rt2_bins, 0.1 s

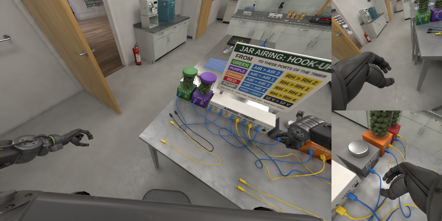R 424 -572 123, 46 9 -88, -42 -85 -31, 21, tips 12 23 104, 20 56 105, 5 56 105, -8 34 51, -18 33 47. L 334 400 141, 3 -37 -93, -100 -8 0, 21, tips 12 -22 105, 20 -56 106, 5 -56 105, -8 -34 56, -18 -33 50. Base. Head 4 50. Camera 126 5 653, 64 4 -77, 7 -100 0

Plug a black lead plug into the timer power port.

0 135 151 128 124 130 138 190 128 128 128 128 128 128 128 128 128 128 128 128 128 128 128 128 128 128 128 128 128 188 128 128 128 128 128 128 128 128 128 128 128 128 128 128 128 128 128 128 128 128
